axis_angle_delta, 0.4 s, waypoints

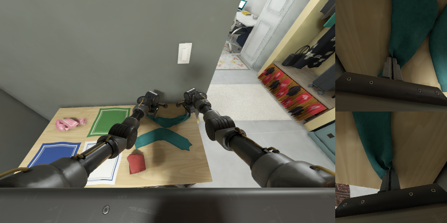R 656 -153 795, 0 0 -100, 88 47 0, 2. L 632 97 796, 1 0 -100, -96 29 -1, 2. Base. Head 0 52. Camera 125 0 1511, 61 0 -79, 0 -100 0

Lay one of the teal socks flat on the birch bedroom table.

right position: -0.2 0.0 0.8; rotation: 0.00 0.03 -1.00 1.5; gripper: 0.0
left position: -0.1 0.1 0.8; rotation: 0.00 0.03 1.00 1.0; gripper: 0.0
base: 0.0 0.0 0.0
